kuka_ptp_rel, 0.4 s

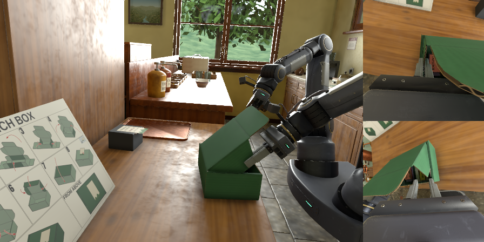R joints -46 -6 -21 126 -18 33 43, 380 -91 167, 47 37 -80, -7 -89 -45, 29. L joints -11 5 16 137 -93 34 98, 421 141 116, 73 0 -68, 0 -100 0, 2. Torso joints 395. Base. Camera 641 852 419, -3 -97 -26, -100 2 5

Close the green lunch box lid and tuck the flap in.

R: PTP_REL {A1 -2.90, A2 4.28, A3 -22.07, A4 -6.90, A5 42.34, A6 15.83, A7 -34.05}
L: PTP_REL {A1 0.01, A2 0.01, A3 0.00, A4 0.02, A5 -0.05, A6 -0.01, A7 0.05}
L: GRIP(0.0)
